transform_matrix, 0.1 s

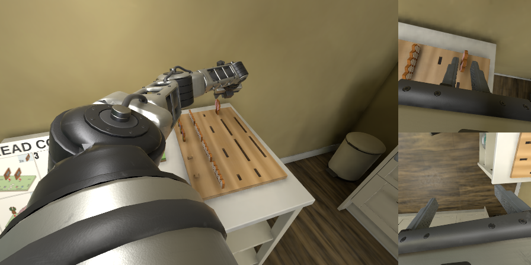R 401 46 347, 0 0 -100, 0 100 0, 110. L 494 713 134, 11 66 -75, 99 -17 0, 24. Base. Head 64 39. Camera 78 77 519, 34 70 -63, 90 -44 0
right matrix: -1.000 0.001 0.000 0.401 0.001 1.000 0.000 0.046 0.000 0.000 -1.000 0.347; gripper: 0.110
left matrix: 0.126 0.985 0.114 0.494 0.735 -0.170 0.657 0.713 0.666 0.001 -0.746 0.134; gripper: 0.024
base: 0.000 0.000 0.000
head: 1.118 0.679

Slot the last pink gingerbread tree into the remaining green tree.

right matrix: -1.000 0.001 0.000 0.401 0.001 1.000 0.001 0.046 0.000 0.001 -1.000 0.347
left matrix: 0.122 0.986 0.115 0.497 0.734 -0.168 0.658 0.713 0.668 0.004 -0.744 0.121
